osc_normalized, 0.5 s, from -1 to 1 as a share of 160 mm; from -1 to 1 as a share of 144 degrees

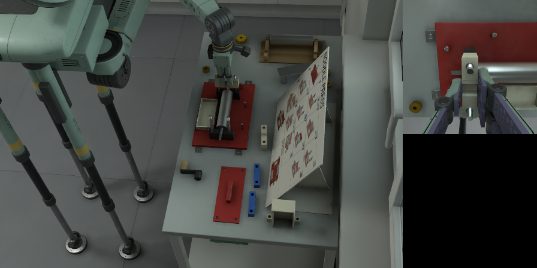R 574 94 113, 0 0 -100, -1 -100 0, 18. Base. Camera 840 -1179 1560, -17 57 -80, 98 15 -11

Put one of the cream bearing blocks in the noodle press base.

[0.001, -0.003, -0.138, 0.000, 0.000, 0.000, 0.86, 0.000, 0.000, 0.000]
